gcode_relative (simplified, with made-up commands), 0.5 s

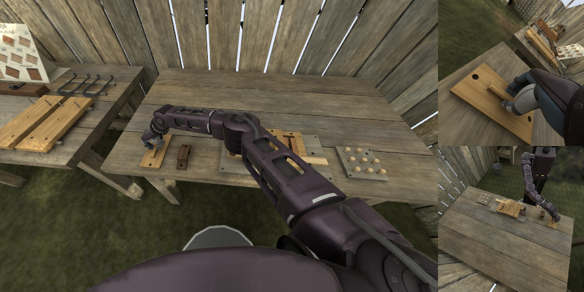R 498 239 24, 0 0 -100, 18 98 0, 12, tips 13 27 104, 20 52 105, 5 52 105, -8 34 53, -17 33 48. Base. Camera 124 -6 536, 58 -4 -82, -7 -100 0

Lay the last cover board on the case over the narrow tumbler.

G91 G1 X-2.6 Y-25.4 Z84.6 A0.0 B0.0 C0.0 S0.0
M100 (index) -0.5 -1.4 -0.5
M100 (middle) 0.0 -1.3 -0.5
M100 (ring) -0.2 0.0 -1.2
M100 (little) -0.2 0.4 -2.7
